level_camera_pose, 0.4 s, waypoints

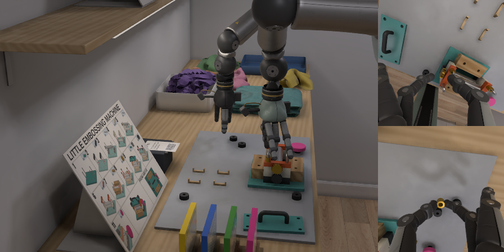R 122 688 1807, 0 100 0, 1 0 100, 10, tips 0 -15 144, 23 87 142, 0 12 146, -23 81 144. L 232 609 1446, 0 100 0, -20 0 98, 25, tips 0 22 145, 23 -102 129, 0 -20 147, -23 -102 129. Base. Camera 765, 0 35 94, 100 1 0
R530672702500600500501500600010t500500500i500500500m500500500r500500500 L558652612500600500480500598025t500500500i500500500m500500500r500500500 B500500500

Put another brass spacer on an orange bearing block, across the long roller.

R541654691500600500514500599000t500507497i500502499m500489495r500496502 L557652602500600500434500575025i500501501
